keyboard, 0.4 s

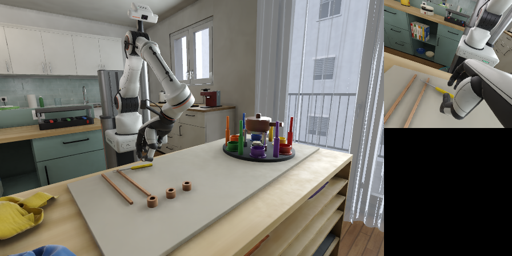R -203 269 714, -27 94 -20, -56 2 83, 13, tips 24 42 155, 25 91 157, 9 62 105, -14 57 94, -30 55 84. Base. Camera 315, -1 20 98, 100 3 0

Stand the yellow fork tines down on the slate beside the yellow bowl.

> a6 f10 s1 e2 j1 x1
